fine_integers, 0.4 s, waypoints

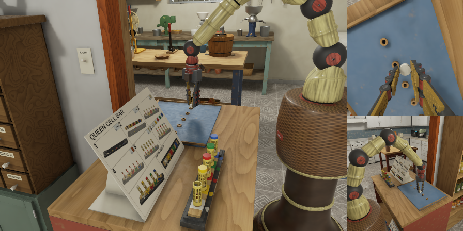R 604 -183 83, 0 -1 -100, -74 67 -1, 26. Base. Camera 749 1093 595, -3 -91 -42, -100 5 -4
60405,-18274,8310,12721,-28665,128,2600,0,0,0

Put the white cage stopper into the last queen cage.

61898,-3334,10484,8169,-30320,-8,1752,-1,-1,1
